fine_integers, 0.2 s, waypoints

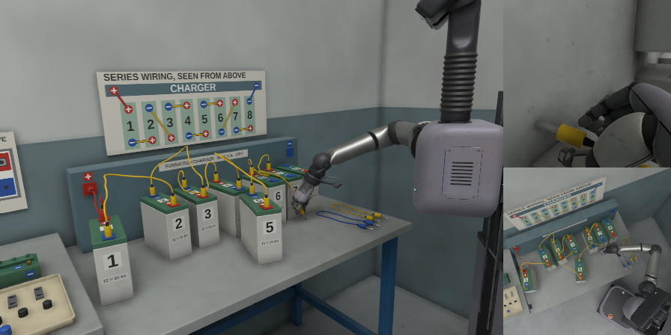R 471 -323 47, 24 -48 -84, 49 81 -32, 16, tips 13 19 104, 13 59 105, 5 37 62, -8 34 55. Base. Camera 244 927 503, 31 -92 -22, -95 -31 -4
47062,-32314,4731,6207,26431,-6096,1615,1288,1905,10435,1309,5892,10534,482,3667,6196,-790,3378,5508,0,0,0

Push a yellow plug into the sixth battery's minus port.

47204,-32446,4490,6203,26337,-6165,1546,1247,2150,10434,1260,5725,10519,478,3672,6210,-825,3378,5603,15,41,0
